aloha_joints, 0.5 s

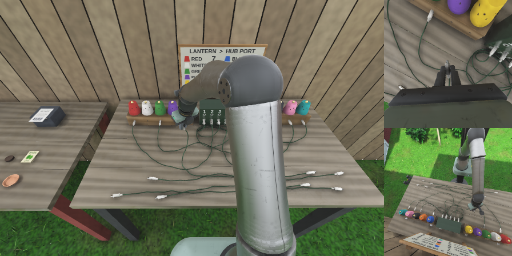R joints -13 30 6 101 2 35 -17, 582 194 131, 21 15 -97, 56 -83 -1, 12. Torso joints 491. Base. Head 0 46. Camera 13 150 704, 70 0 -72, 0 -100 0
[-0.235, 0.523, 0.104, 1.756, 0.039, 0.613, -0.298, 0.11, 0.491, 0.000, 0.000, 0.000, 0.000, 0.799]

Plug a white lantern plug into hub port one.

[-0.204, 0.615, -0.040, 1.604, 0.059, 0.666, -0.090, 0.00, 0.491, 0.000, 0.000, 0.000, 0.000, 0.799]
